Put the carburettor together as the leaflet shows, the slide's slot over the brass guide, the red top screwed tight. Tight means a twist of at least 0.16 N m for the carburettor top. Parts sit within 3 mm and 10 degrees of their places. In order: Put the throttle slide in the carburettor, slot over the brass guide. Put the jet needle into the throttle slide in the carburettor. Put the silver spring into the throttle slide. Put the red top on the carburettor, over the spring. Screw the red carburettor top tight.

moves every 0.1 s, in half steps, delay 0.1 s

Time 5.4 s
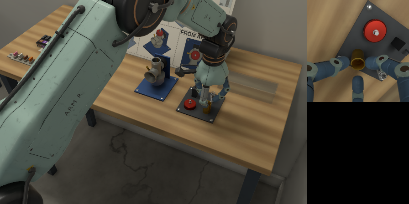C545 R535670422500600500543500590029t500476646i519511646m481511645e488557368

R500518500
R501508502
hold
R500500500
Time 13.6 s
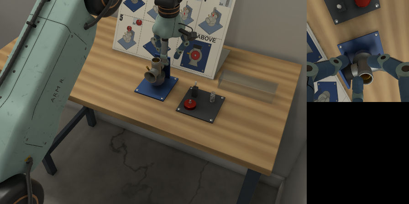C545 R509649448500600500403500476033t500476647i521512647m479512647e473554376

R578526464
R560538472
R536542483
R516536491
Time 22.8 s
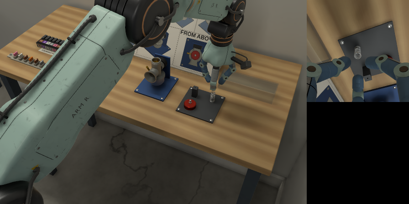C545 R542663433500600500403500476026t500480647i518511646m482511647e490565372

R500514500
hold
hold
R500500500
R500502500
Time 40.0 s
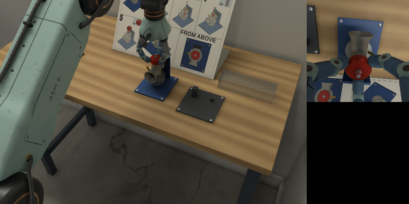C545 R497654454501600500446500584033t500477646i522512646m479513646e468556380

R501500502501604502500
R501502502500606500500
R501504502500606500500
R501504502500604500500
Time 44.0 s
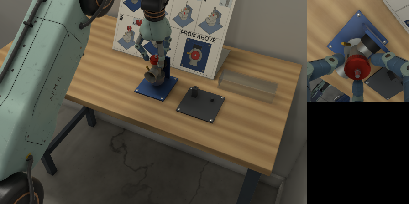C545 R497654454500600500599500488045t500469647i526515646m474515647e468556380

R500502500500396500500
R500500500500396500500
R500500500499396498500
R500500500499396498500
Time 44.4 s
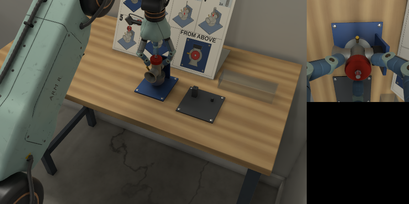C545 R497654454500600501579500561045t500469647i527515646m474515647e468556380

R500500500500396500500
R500500500500396500500
R500500500499396498500
R500500500499396498500
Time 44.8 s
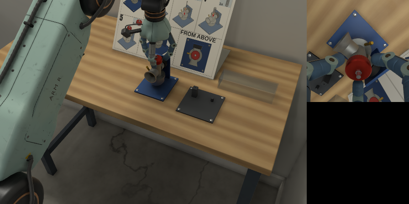C545 R497654454500600501513499599045t500469647i527515646m474515647e468556380

R500500500500396500500
R500502500500396500500
R500502500499396498500
R500500500499396498500
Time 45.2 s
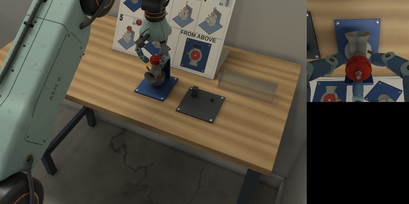C545 R497655454500600501439499579045t500469647i527515646m474515647e468556380

R500500500499396498500
R500500500500404500500
R500500500500440500500
hold
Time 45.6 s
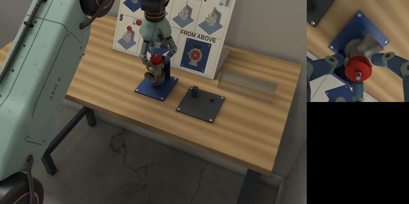C545 R497655454500600500401500515045t500469647i527515646m474515647e468556380

hold
hold
Rt500505500i496498500m504497500
R500500500500502500500
R500500500500508500500t500505500m504497500
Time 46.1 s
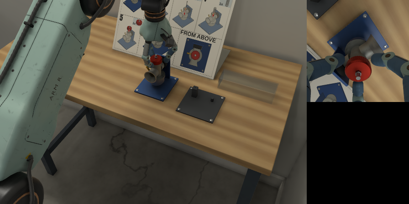C545 R497655454500600500400500506044t500470647i526515646m474515647e468556380

R500500500500514500500t500505500i496498500m504498500
R500500500500530500500t500505500i496498500m500500499
R500500500500552500500t500503499i497499499m504498499
R500502500500578500500t500508496i490495495m511492495
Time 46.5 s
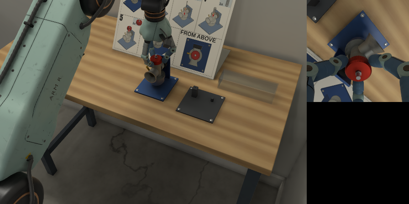C545 R497655454500600500402500518036t500475647i523513647m477514647e468556380

R500502500500598500500t500511495i486493493m515490493
R500500500501608502500t500511495i485493493m515490493
R500498500501612502500t500512495i483492493m516490493
R500498500501610502500t500513494i482492492m517489492
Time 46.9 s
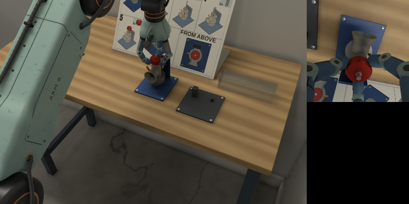C545 R497655454500600500435500576033t500477646i522512646m479513646e468556380

R500498500500610500500t500514494i480491491m518488491
R500498500500612500500
R500498500501610502500
R500498500501610502500
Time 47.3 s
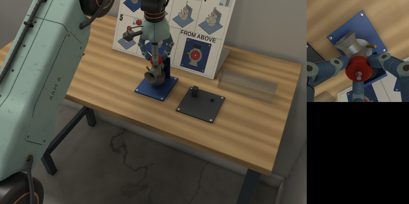C545 R497655454501600500513500599033t500477646i522512646m479512646e468556380

R501498502500610500500
R503498501500610500500
R502498499500612500500
R502498499503610501500
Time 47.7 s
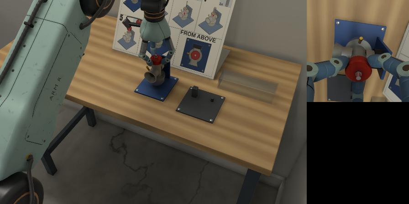C545 R496655454500600500582500558033t500477646i522511646m479512646e468556380

R502498499502610499500
R502498499500610500500
R502500499500610500500i480493491m518490491
R502498499500610500500
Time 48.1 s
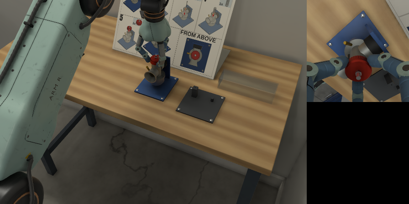C545 R496655454500600500598500479033t500476646i522511646m479512646e468556380

R502498499500612500500
R504500499502612499500
R503498497502610499500
R501498497501610502500
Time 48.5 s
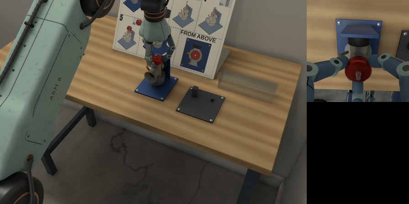C545 R496655454500600500550500413033t500476646i522512646m479512646e468556380

R501500497501602502500
R501498497500564500500
R501498497
hold
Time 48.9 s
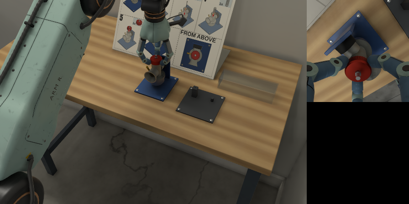C545 R497655454500600501484501401033t500476646i522512646m478512646e468556380

hold
Rt500508497i490496496m510495496
R501498497500494500500t500501500i499500500m501500500
R501498497500480500500t500498500i502501500m498501500
R501500497499464498500t500496500i504502500m497502500
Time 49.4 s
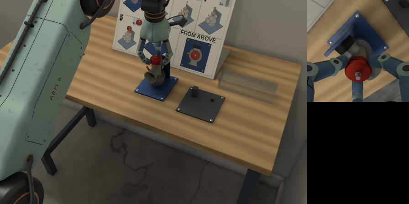C545 R497655454500600501484501401034t500476647i522512646m477512646e468556380

R499500498499440498500t500496500i504502500m497502500
R498500501500418500500i502501500
R500500500500406500500t500498500m499501500
R502500499500402500500i501501500
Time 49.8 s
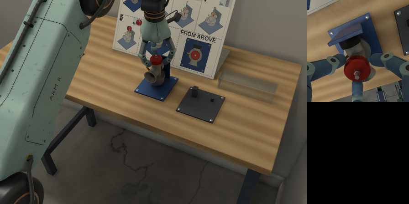C545 R497655454500600500527500404043t500471647i526514646m474514647e468556380

R500500500500398500500m500501500
R500500500499398498500t500499500
R500500500499398498500
R500500500500398500500
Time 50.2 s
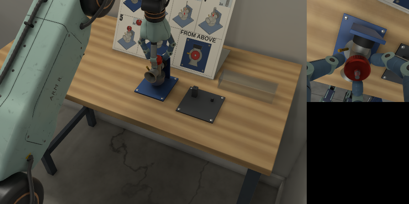C545 R497655454500600500585500448044t500470647i526515646m474515647e468556380

R500500500500400500500
R500500500500400500500
R500500500499398498500
R500500500499398498500
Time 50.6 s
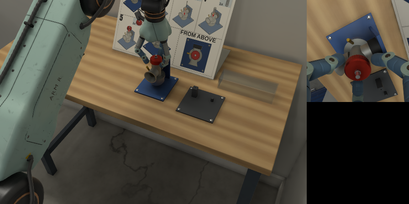C545 R497655454500600501598500521045t500469647i527515646m474515647e468556380

R500500500500398500500
R500500500500398500500
R500500500499398498500
R500500500499398498500
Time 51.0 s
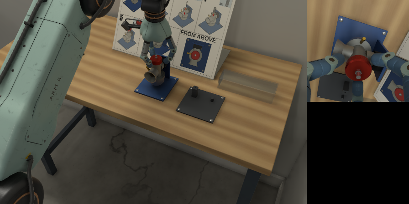C545 R497655454500600501556499583045t500469647i527515646m474515647e468556380

R500500500498398501500
R500500500498400501500
R500500500500400500500
R500500500500398500500
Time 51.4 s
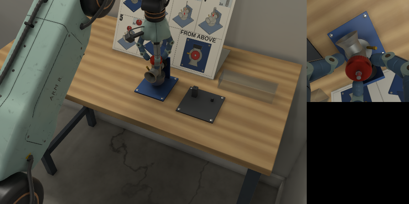C545 R497655454500600500483500598045t500469647i527515646m474515647e468556380

R500500500499398498500
R500500500499400498500
R500500500500398500500
R500500500500406500500
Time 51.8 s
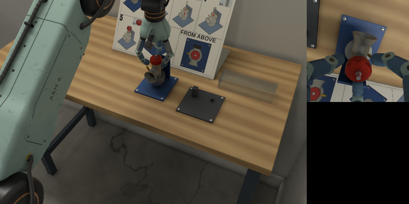C545 R497655454500600500419500559045t500469647i527515646m474515647e468556380

R500500500500440500500
hold
hold
hold
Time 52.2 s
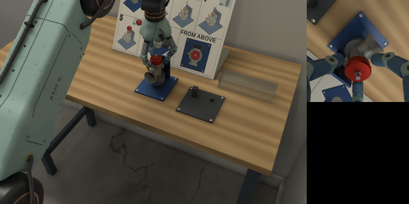C545 R497655454500600500402500517045t500469647i527515646m474515647e468556380

Rt500506500i496498500m504498500
R500500500500502500500
R500500500500508500500t500506500m504498500
R500500500500514500500t500506500i496498500m501500500
R500500500500530500500t500501500
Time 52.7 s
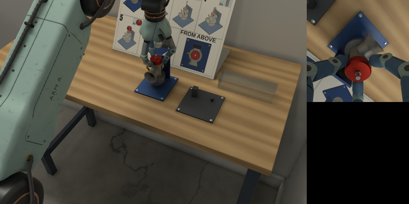C545 R497655454500600500402500520037t500474647i523513646m476514647e468556380

R500500500500550500500t500502499i499500500m502499499
R500500500500576500500t500507497i492496497m509494497
R500500500500598500500t500513495i486494494m515490494
R500500500500606500500t500513495i485493493m515490493
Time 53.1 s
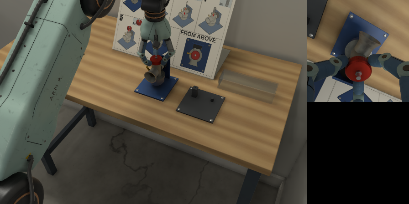C545 R497655454500600500416500555035t500476647i523512647m477514647e468556380

R500500500502606499500t500514494i483492492m516489492
R501500502502606499500t500515493i481491491m518488491
R501500502501606502500i480491490
R501500502501608502500
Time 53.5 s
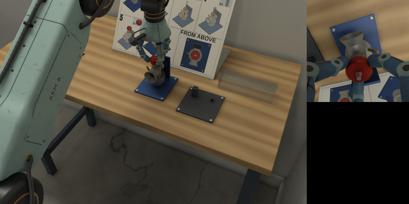C545 R497655454501600500481500598033t500477646i522512646m479513646e468556380

R501498502500608500500i480492491
R501498502500606500500
R503500501500606500500
R503500501502608499500
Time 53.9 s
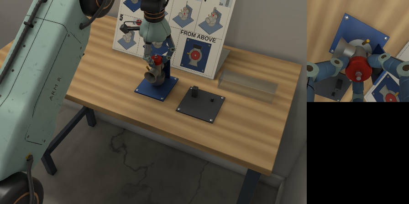C545 R496655454500600500557500582033t500477646i522512646m478513646e468556380

R503498501502608499500
R504498499501608502500
R504500499501606502500
R504500499500608500500
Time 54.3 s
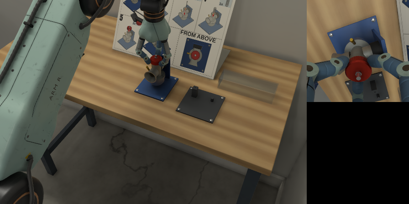C545 R496655454500600500599500515033t500477647i522511646m478512646e468556380

R504498499500608500500
R504498499500606500500
R503500497500608500500
R501500497500608500500
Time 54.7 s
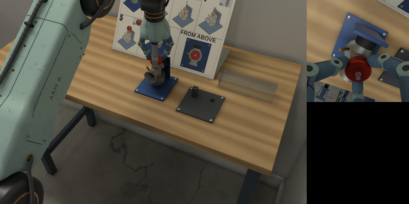C545 R496655455500600500580500439033t500476647i522511646m478512646e468557380

R501498497500606500500
R501498497500608500500
R501500497500600500500
R501500497500564500500t500516493i481493491m519490490
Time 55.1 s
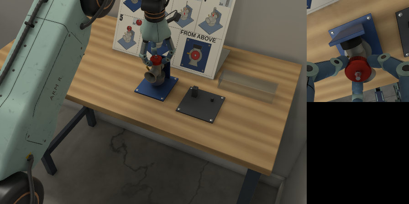C545 R497655455500600500511500401033t500477647i522511646m478512646e468556380

hold
hold
R499498498500500500500
hold
Rt500512495i486494494m515493494
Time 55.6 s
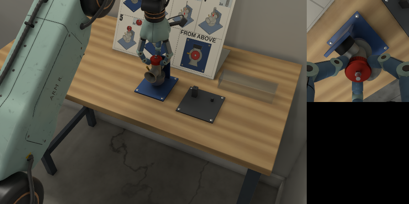C545 R497655455500600500482500402033t500477646i521512646m478512646e468556380

R501498497500496500500t500504498i495498498m505497498
R501498497500492500500t500499500i501501500m499500500
R499500498500482500500t500497500i503502500m498501500
R499500498500466500500t500496500i504502500m496503500
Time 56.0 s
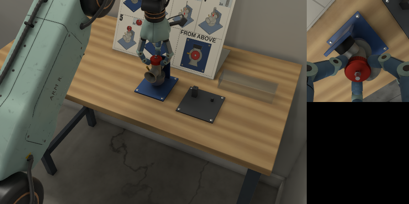C545 R497655454500600500485500401035t500475647i522512646m476512647e468556380

R499500498500440500500t500494500i505503501m496504500
R500500500500418500500i503502501m498502500
R500500500499404498500t500498500
R500500500499398498500
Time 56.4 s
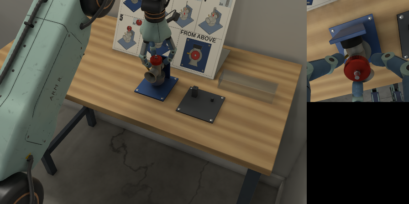C545 R497655454500600500535500406046t500469647i527515647m473515647e468556380

R500500500500394500500
R500500500500394500500
R500500500500394500500
R500500500499394498500
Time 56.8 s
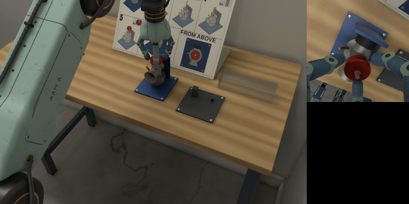C545 R497655454500600500592500460046t500469647i527515647m473515647e468556380

R500500500499394498500
R500500500500394500500
R501500502500394500500
R501500502500394500500
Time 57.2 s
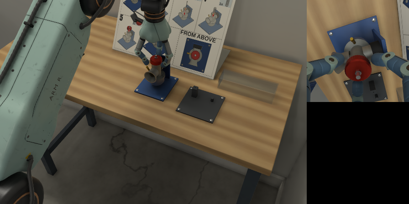C545 R497655454500600501593500537046t500469647i527515647m473515647e468556380

R500500500497394499500
R499500498499394498500
R500500500500394500500
R500500500500394500500
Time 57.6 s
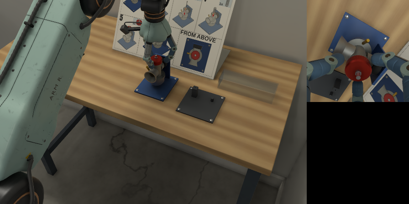C545 R497655454500600500538499593046t500469647i527515647m473515647e468556380

R500500500500394500500
R500500500499394498500
R500500500499394498500
R500500500500394500500
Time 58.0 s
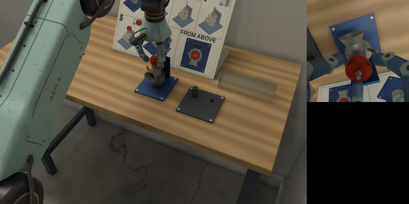C545 R497655454500600500460500592046t500469647i527515647m473515647e468556380

R500500500500394500500
R500500500499400498500
R500500500499438498500
R500500500500478500500
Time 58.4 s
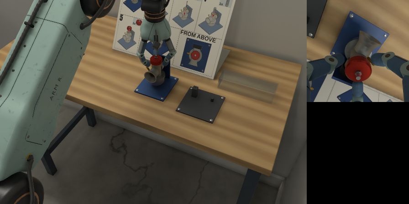C545 R497655454500600500411500546046t500469647i527515647m473515647e468556380

hold
hold
Rt500506500i495497500m505498500
R500500500500504500500
R500500500500508500500t500506500i495497500
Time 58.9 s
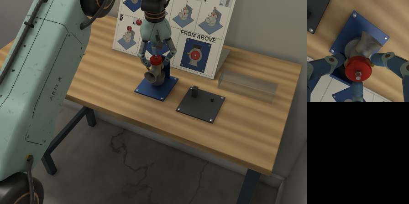C545 R497655454500600500407500537044t500470647i526515647m474515647e468556380

R500500500500514500500t500506500i495497500m504497500
R500500500500530500500t500502499i498499499m502499499
R500500500500550500500t500507497i491495496m509494496
R500500500500572500500t500512494i483492491m515490492
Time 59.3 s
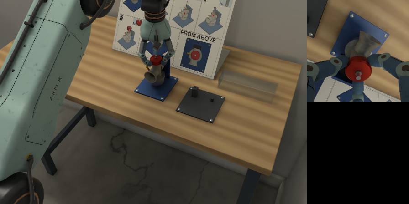C545 R497655454500600500413500549036t500475647i523512647m477514647e468556380

R500500500500588500500t500515493i479490489m519488490
R500498500500596500500i479491490
R500498500501598502500m518489491
R501498502501598502500
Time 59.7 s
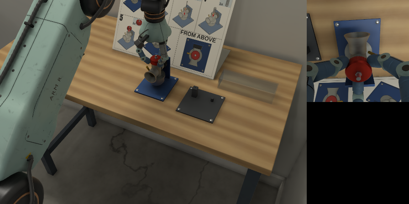C545 R497655454500600500458500591033t500477646i522511646m479513646e468556380

R501498502500596500500
R501498502500596500500
R503498501500598500500
R502498499500598500500
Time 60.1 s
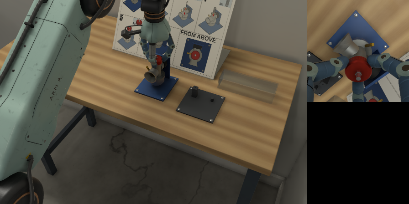C545 R496655454500600500529500596033t500477646i522511646m479513646e468557380

R502498499502598499500
R503498501502598499500
R502498499501598502500
R502498499501598502500
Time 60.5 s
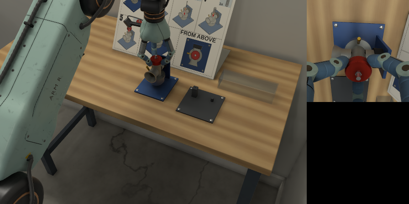C545 R496655454500600500586500551033t500476646i522511646m479512646e468556380

R502498499500598500500i479493491
R502498499500598500500
R502498499500594500500
R504498499500574500500
